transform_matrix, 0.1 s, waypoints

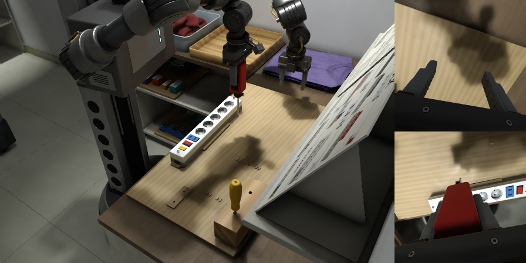R 484 -5 1017, 1 0 -100, -12 -99 0, 42. L 604 243 875, 0 0 -100, 100 -5 0, 72. Base. Camera 892 -964 1659, -40 66 -64, 88 47 -7
right matrix: 0.993 -0.117 0.005 0.484 -0.117 -0.993 -0.001 -0.005 0.005 0.000 -1.000 1.017; gripper: 0.042
left matrix: 0.052 0.999 0.004 0.604 0.999 -0.052 0.001 0.243 0.001 0.004 -1.000 0.875; gripper: 0.072
base: 0.000 0.000 0.000

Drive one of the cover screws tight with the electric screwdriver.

right matrix: 0.993 -0.116 0.015 0.442 -0.116 -0.993 0.005 0.071 0.015 -0.007 -1.000 1.018; gripper: 0.032
left matrix: 0.053 0.999 0.002 0.604 0.999 -0.053 0.005 0.242 0.005 0.002 -1.000 0.875
